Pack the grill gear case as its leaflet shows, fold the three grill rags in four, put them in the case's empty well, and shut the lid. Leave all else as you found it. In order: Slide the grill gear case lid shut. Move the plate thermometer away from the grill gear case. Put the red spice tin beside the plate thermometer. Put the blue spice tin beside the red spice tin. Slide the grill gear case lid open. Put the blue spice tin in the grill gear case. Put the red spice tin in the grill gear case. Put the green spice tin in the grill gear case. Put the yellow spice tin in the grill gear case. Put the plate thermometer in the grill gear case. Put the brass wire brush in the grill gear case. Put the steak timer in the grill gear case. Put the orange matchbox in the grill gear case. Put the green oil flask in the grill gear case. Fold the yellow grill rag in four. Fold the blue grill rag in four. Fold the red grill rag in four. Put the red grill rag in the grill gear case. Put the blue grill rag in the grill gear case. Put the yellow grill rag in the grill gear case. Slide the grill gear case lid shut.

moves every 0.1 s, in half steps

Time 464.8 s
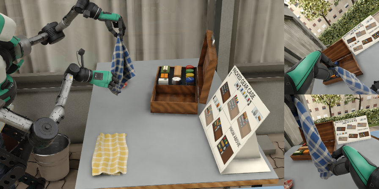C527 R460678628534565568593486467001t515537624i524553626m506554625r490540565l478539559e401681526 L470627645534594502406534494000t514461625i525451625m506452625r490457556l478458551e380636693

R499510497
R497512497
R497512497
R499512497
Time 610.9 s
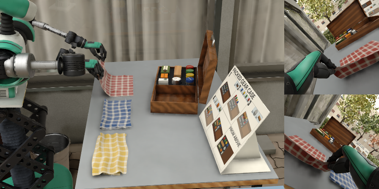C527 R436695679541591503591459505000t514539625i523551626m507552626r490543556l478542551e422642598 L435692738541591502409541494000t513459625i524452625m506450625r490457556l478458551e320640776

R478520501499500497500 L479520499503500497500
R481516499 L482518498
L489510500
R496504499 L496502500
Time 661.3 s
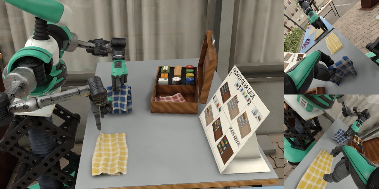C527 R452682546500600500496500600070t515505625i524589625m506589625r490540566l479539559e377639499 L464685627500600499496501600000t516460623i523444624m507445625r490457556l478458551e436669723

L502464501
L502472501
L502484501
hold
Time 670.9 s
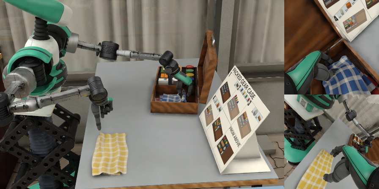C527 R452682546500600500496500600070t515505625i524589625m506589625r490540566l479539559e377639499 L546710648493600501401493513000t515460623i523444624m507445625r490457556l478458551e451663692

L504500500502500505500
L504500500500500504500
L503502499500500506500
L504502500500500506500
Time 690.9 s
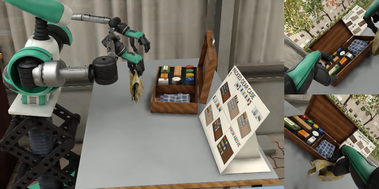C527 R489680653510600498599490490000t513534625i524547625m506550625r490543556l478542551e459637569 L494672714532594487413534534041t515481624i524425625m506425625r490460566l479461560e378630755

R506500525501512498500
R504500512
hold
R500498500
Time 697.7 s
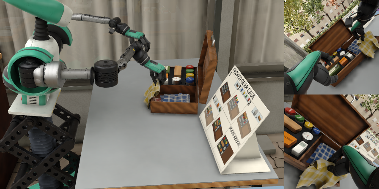C527 R516693650508600499599492487000t513534625i524547625m506550625r490543556l478542551e459643574 L494672714532594487413534534041t515481624i524425625m506425625r490460566l479461560e378630755

R534512493501500503500
R534512495501500503500
R533514497
R533514497499500502500
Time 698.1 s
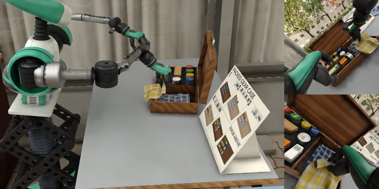C527 R523696649505600499599494487000t513534625i524547625m506550625r490543556l478542551e459645576 L494672714532594487413534534041t515481624i524425625m506425625r490460566l479461560e378630755

R532514495
R532512495501500503500
R532514495
R529514496
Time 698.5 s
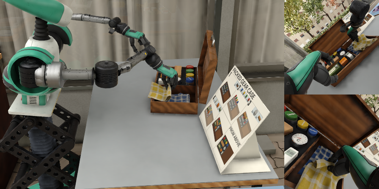C527 R530699648503600499599497487000t513534625i524547625m506550625r490543556l478542551e458646579 L494672714532594487413534534041t515481624i524425625m506425625r490460566l479461560e378630755

R527516497500500500500
R525514496499500502500
R523516496501500503500
R522516498
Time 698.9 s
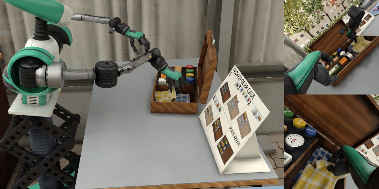C527 R535702648502600499599498487000t513534625i524547625m506550625r490543556l478542551e458648583 L494672714532594487413534534041t515481624i524425625m506425625r490460566l479461560e378630755

R522516498
R524516498500500500500
R522516498499500502500
R520516497501500503500
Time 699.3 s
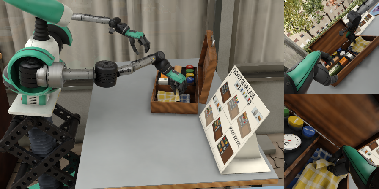C527 R540706647501600500599499487000t513534625i524547625m506550625r490543556l478542551e456650588 L494672714532594487413534534041t515481624i524425625m506425625r490460566l479461560e378630755

R518512496
R511508498
hold
hold
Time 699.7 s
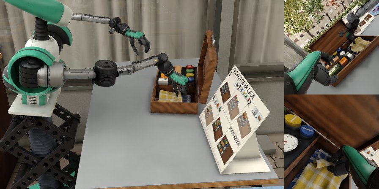C527 R542708647500600500599500487000t513534625i524547625m506550625r490543556l478542551e455650592 L494672714532594487413534534041t515481624i524425625m506425625r490460566l479461560e378630755

hold
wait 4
R500494500
R500490500t503513496i498498499m500497498r500499501l501499501
R500488500t503499499i501513502m501511500r500500503l501498503
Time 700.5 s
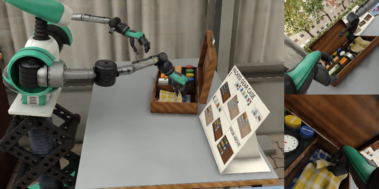C527 R542707647500600500599500487000t513533625i524547625m506550625r490543556l478542551e456650591 L494672714532594487413534534041t515481624i524425625m506425625r490460566l479461560e378630755

R500490500t502486499i502528502m500524500r500498505l501497506
Rt502482500i502528501m500522500r500498508l500499505
Ri500521498m500518500l500499503
Ri498510498r500499505l500500502
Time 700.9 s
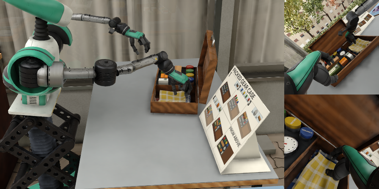C527 R543706647500600500599500487040t515519624i525574626m506573625r490540564l478540557e456649591 L494672714532594487413534534041t515481624i524425625m506425625r490460566l479461560e378630755

Rt500498500r500500502l500500502
Ri499501500
Rl500500502
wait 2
R496484499499500497500l501500500
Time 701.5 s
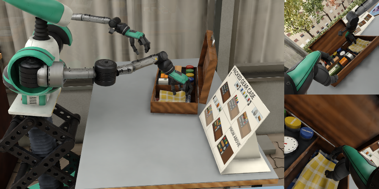C527 R543706647500600500599500487046t515516624i524578626m507577625r490540566l478539559e456650591 L494672714532594487413534534041t515481624i524425625m506425625r490460566l479461560e378630755

R494468498500500496500e508480479
R492456497498500493500
R487454495499500491500
R472460494498496493500
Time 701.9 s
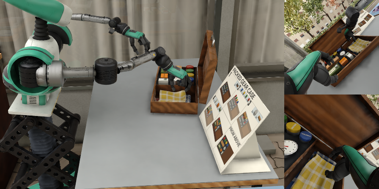C527 R541699647505600499599495487046t515516624i524578626m507577625r490540566l479539559e457646586 L494672714532594487413534534041t515481624i524425625m506425625r490460566l479461560e378630755

R457462489500494494500
R440470484500490496500
R427474479500488496500e503484418
R419476477500488496500e499482421
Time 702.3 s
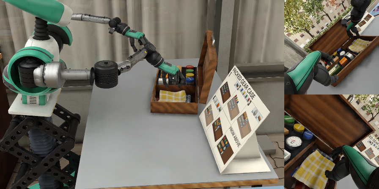C527 R530692644510599499599490493046t515516624i524578626m507577625r490540566l479539559e459643571 L494672714532594487413534534041t515481624i524425625m506425625r490460566l479461560e378630755

R418476479500488496500
R424480481499488497500
R436480483499488497500
R450486486
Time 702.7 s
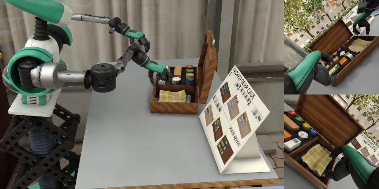C527 R515688640514599500599486501046t515516624i524578626m507577625r490540566l479539559e457640557 L494672714532594487413534534041t515481624i524425625m506425625r490460566l479461560e378630755

R465490491500494500500
R482496498
hold
R500500500
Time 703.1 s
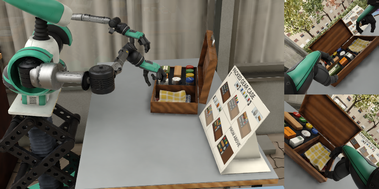C527 R510687639514599501599486504046t515516624i524578626m507577625r490540566l479539559e457640554 L494672714532594487413534534041t515481624i524425625m506425625r490460566l479461560e378630755

hold
hold
R494498487500498500500 L510492495500498500500
R491498473500496500500e491492471 L522482491501496498500
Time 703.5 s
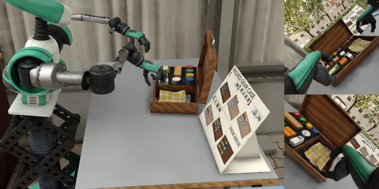C527 R510686638514599500599486504046t515516624i524578626m507577625r490540566l479539559e457640553 L495671714532594487412534534041t515481624i524425625m506425625r490460566l479461560e378631755

R486496457499494502500 L536474483499496497500
R480494444499494502500 L547464477499494497500
R475494433500492500500 L557456472499492497500
R473494424500490500500 L567450469500490496500
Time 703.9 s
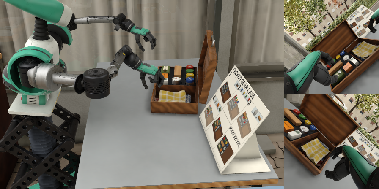C527 R506686627514599501599486509046t515516624i524578626m507577625r490540566l479539559e452639542 L504665710534593488412536530041t515481624i524425625m506425625r490460566l479461560e389641755

R472494419499490502500e454494417 L574446466500488494500
R470494419499490502500e447492419 L577444464500488494500
R470494419499490502500e441494423 L575442464500488496500
R471494417499490502500 L575444464501490496500
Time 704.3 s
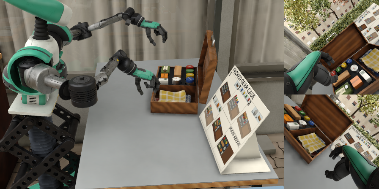C527 R500685611513599502598487516046t515516624i524577626m507577625r490540566l479539559e442639525 L519654704537592490411539522041t515481624i524425625m506425625r490460566l479461560e410653749

R471492417499490502500 L575442464502490494500
R470494419499490504500 L577444464500488494500
R470492419499490504500 L577444464500488494500
R470492419499490502500 L577444464500488494500
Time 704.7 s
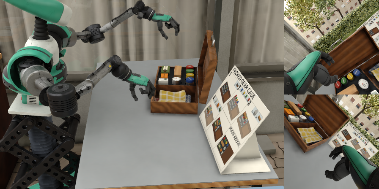C527 R494683594511599502597489523046t515516624i524577626m507577625r490540566l479539559e426639511 L535642696541591493410541515041t515481624i524425625m506425625r490460566l479461560e429652737

R472494419499490502500 L572446467500490494500
R473494424499490502500 L567448469500490494500
R475494433499492502500 L558456475502490494500
R480494446500494500500 L548464479502492494500
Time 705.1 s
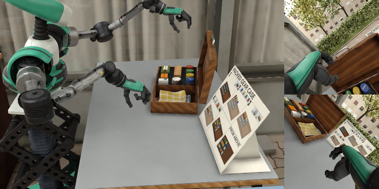C527 R488682579510599503595489529046t515516624i524577626m507577625r490540566l479539559e408639502 L549632690543590495410544509041t515481624i524425625m506425625r490460566l479461560e442646724

R485496460500494500500 L535474485
R489498472 L524482492500496496500
R495500485499498502500 L513490499
hold
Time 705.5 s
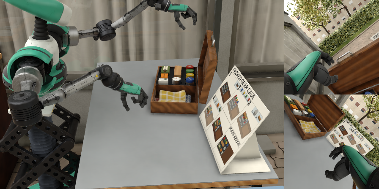C527 R486681572510599503594489532046t515516624i524577626m507577625r490540566l479539559e400639500 L555628688545589497411545507041t515481624i524425625m506425625r490460566l479461560e445642718

L500500500500500500500
hold
hold
B506499496
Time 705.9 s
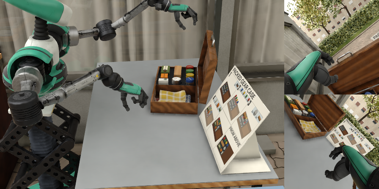C527 R486681572510599503594490532046t515516624i524578626m507577625r490540566l479539559e400639500 L555628687545589497411545507041t515481624i524425625m506425625r490460566l479461560e446642718

B514497489
L504502500 B522496483
B524496481
R504502500 B521496483
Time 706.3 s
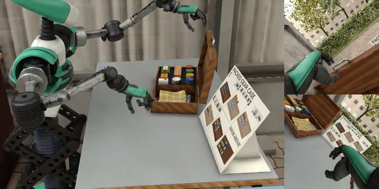C527 R492682565510599503596490528046t515516624i524578626m507577625r490540566l479539559e403639498 L567628677545589495411545511041t515481624i524425625m506425625r490460566l479461560e457642714

B513498490
hold
L488490504
hold
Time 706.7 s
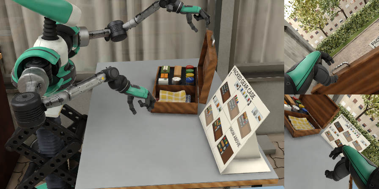C527 R493681564510599502596490527046t515516624i524577626m507577625r490540566l479539559e404639497 L568627676545589494412546512041t515481624i524425625m506425625r490460566l479461560e461642712

hold
hold
hold
hold
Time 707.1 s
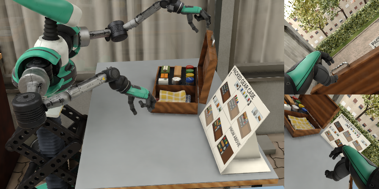C527 R493682564510599503596490527046t515516624i524578626m507577625r490540566l479539559e404639497 L569628675545589494412545512041t515481624i524425625m506425625r490460566l479461560e462642712

hold
hold
hold
L511508498
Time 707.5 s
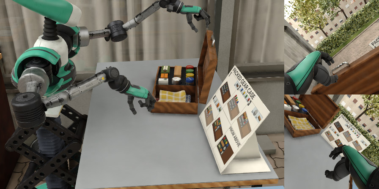C527 R493681564510599502596490527046t515516624i524577626m507577625r490540566l479539559e404639497 L569628675545589494412545512041t515481624i524425625m506425625r490460566l479461560e461642712

L520514499
L527520497
L529522496
L531524497
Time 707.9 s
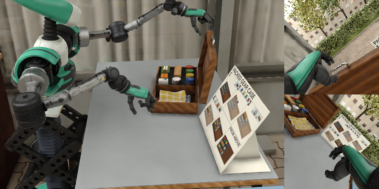C527 R493681564510599502596490527046t515516624i524577626m507577625r490540566l479539559e404639497 L575632675545589494411545512041t515481624i524425625m506425625r490460566l479461560e463642709

L531522497
L531522497
L531522497
L527518497
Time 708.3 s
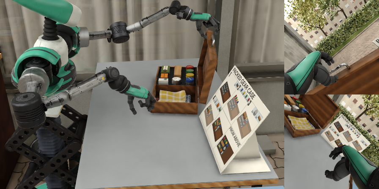C527 R493681564510599502596490527046t515516624i524578626m507577625r490540566l479539559e404639497 L581637674545589494411545512041t515481624i524425625m506425625r490460566l479461560e465641704

L518514498
L509506499
hold
L500498500
hold
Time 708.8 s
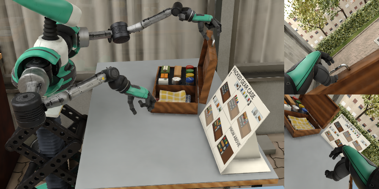C527 R493681564510599502596490527046t515516624i524578626m507577625r490540566l479539559e404639497 L583638674545589494412545512041t515481624i524425625m506425625r490460566l479461560e466641702

hold
L502502501t500497500i500502500m500501500
L504506501t500493499i499504499m500503499r500500499l500500499
L504508500t500498500i500501500m500501500r500499500l501500500
L505510498i500501500m500501500
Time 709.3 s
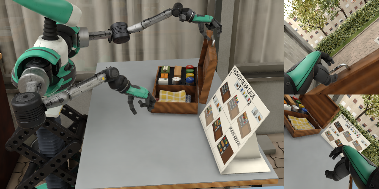C527 R493681564510599502596490527046t515516624i524578626m507577625r490540566l479539559e404639497 L584639674545589494412545512035t515477624i524428625m506427625r490460565l479461559e466641701

L505510498t500501500r500500501
L507510498t501494499i500503499m500503499r500500499l500500499
L506510500t500497500i500504500m500503500r500501500l499500500
L506508500m500504500
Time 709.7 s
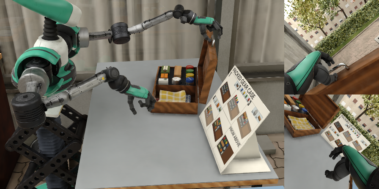C527 R493681564510599502596490527046t515516624i524578626m507577625r490540566l479539559e404639497 L585642674545589494412545512031t515474624i524430625m506429625r490460565l479461559e466641700

L504508500t500499500i500500501m500501500
L504508500t500500501i500501500m500501500l501500500
Lt500498500i500502500m500501500r500499500l501500500
Lt500493498i499505499m500504499r500499498l501500498
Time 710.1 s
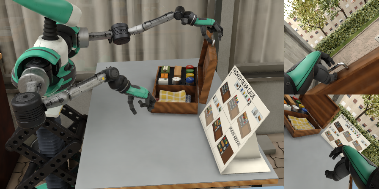C527 R493681564510599502596490527046t515516624i524577626m507577625r490540566l479539559e404639497 L586643673545589494412545512028t515473624i524432625m506430625r490460566l479461560e466642699

Lt500502500i499500500m500501500r500499500l500499500
Li500499500l500500501
Lt500501501i501502500m500501501l500500501
Lt500498501m500504501
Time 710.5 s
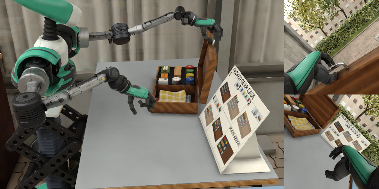C527 R493681564510599502596490527046t515516624i524578626m507577625r490540566l479539559e404639497 L586643673545589494412545512026t515473624i524433625m506432625r490459566l479461560e467642699

Lt500497500i500504500
Lt500496500i500504500m500505500
Lt500495500i500504500m500506500
Li500504500
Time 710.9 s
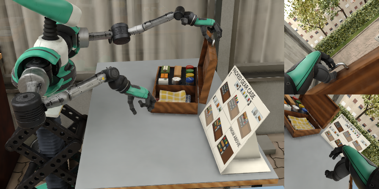C527 R493681564510599502596490527046t515516624i524578626m507577625r490540566l479539559e404639497 L586643673545589494412545512016t516468624i524438625m506438625r490459566l479461560e466642699

Lt499496500i500504500m500505500
Lt499496500i500504500m500506500
Lt500496500i500504500m500506500
Lt500495500i500505500m500506500
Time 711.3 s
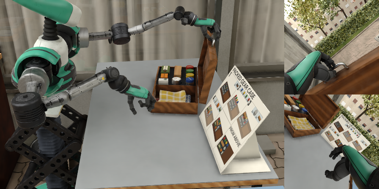C527 R493681564510599502596490527046t515516624i524578626m507577625r490540566l479539559e404639497 L586643673545589494412545512006t515465625i524443625m506445626r490459566l479461560e466642699

Lt500501500i500505500m500505500
Li500505500
Lt500495499i499500500m500501499
Lt501487496i499502498m500503497r500500498l500500498
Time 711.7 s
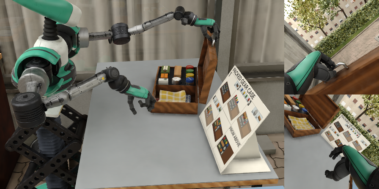C527 R493681564510599502596490527046t515516624i524577626m507577625r490540566l479539559e404639497 L586643674545589494412545512001t515465625i524448625m506450626r490459566l479461560e466642699

Lt502479493i498506497m499507496r500500497l500500497
Lt503477491i498508496m499509495l501500497
Lr500500497l501499497
Li499505498m500505497r500500497
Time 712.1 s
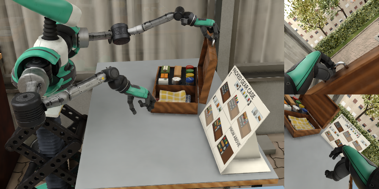C527 R493681564510599502596490527046t515516624i524578626m507577625r490540566l479539559e404639497 L586644674545589494412545512000t515460624i522451623m506454623r491459563l479461556e466642699

Lt502480492l500500498
Lr499500497l500500498
L501494498l500500498
L498494499i499504498r500499497l500499498
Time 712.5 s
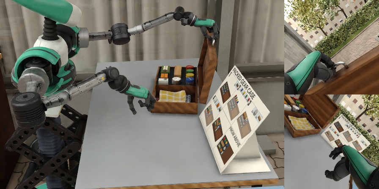C527 R493681564510599502596490527046t515516624i524578626m507577625r490540566l479539559e404639497 L586644674545589494412545512000t515460624i523452623m506454623r490460559l479460554e466642699

L494492500l500499498
L489490500r500499498
L483488500
L477488500i498506498m499506497r499499499l500499499
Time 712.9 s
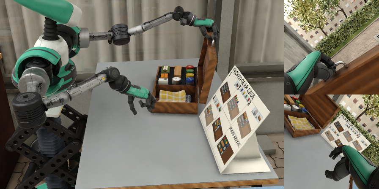C527 R493682564510599502596490527046t515516624i524578626m507577625r490540566l479539559e404639497 L584644674545589494412545512000t516459624i523450624m506453623r490459557l478459552e466644702

L470486502t502481492
L465486502r500499499
L463486503t502480492i498507497r500499499
L460486504
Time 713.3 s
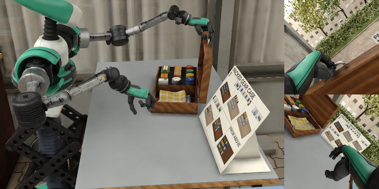C527 R493682564510599502596490527046t515516624i524578626m507577625r490540566l479539559e404639497 L578642675545589494412546512000t516459624i523450624m507453623r490458556l478458551e463647708

L456488505
L451490505e476510542
L447492506
L444494507
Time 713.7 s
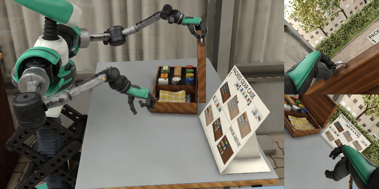C527 R493681564510599503596490527046t515516624i524578626m507577625r490540566l479539559e404639497 L569642676546589494412546512000t516459624i523450624m507453623r490457556l478458551e459650716

L442498506
L440500508
L438504507
L435508508
